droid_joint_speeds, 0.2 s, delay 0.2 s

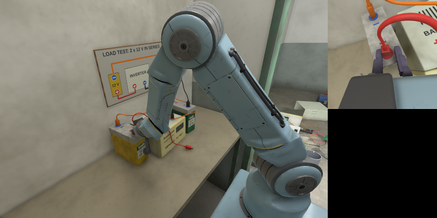R joints -42 32 -30 131 28 -41 21, 584 101 189, 86 -8 -50, -9 -100 0, 25. Torso joints 525. Base. Camera 66 428 576, 63 -64 -44, -73 -68 -6

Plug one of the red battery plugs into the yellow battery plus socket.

[-0.21, -0.27, -0.15, 0.18, 0.01, 0.31, -0.38, 0.66, 0.000, 0.000, 0.000, 0.00]
